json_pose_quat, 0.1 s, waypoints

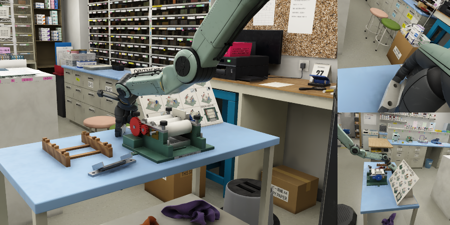R 716 -359 24, 23 -4 -97, 31 -94 12, 35, tips 20 18 149, 20 91 150, 8 52 86, -13 48 77. Base. Camera -34 867 420, 39 -89 -22, -92 -40 2
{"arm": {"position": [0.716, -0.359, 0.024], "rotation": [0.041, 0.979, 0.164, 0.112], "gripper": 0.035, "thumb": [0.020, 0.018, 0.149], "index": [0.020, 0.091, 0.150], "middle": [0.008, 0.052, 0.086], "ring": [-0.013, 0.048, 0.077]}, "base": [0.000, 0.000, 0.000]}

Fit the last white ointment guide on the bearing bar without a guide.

{"arm": {"position": [0.716, -0.359, 0.025], "rotation": [0.044, 0.978, 0.167, 0.114], "gripper": 0.020, "thumb": [0.021, 0.043, 0.145], "index": [0.023, 0.068, 0.145], "middle": [0.008, 0.052, 0.084], "ring": [-0.013, 0.048, 0.075]}, "base": [0.000, 0.000, -0.001]}
